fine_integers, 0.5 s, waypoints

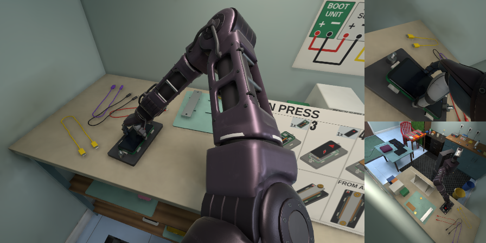R 497 -294 884, 3 -3 -100, 96 26 2, 66, tips 12 -1 105, 20 78 105, 6 78 105, -9 36 47, -18 36 42. Base. Head -53 44. Camera 100 -67 1364, 43 -57 -70, -80 -60 0
49747,-29376,88374,18842,24685,-83,6621,1205,-112,10466,2010,7775,10513,577,7763,10536,-851,3584,4694,-1816,3562,4245,0,0,0,-9219,7683

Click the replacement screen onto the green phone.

49739,-29369,88268,18843,24701,-91,7422,1171,-440,10464,2016,8334,10530,582,8403,10555,-851,3584,4894,-1816,3462,4545,2,-4,4,-9211,7682
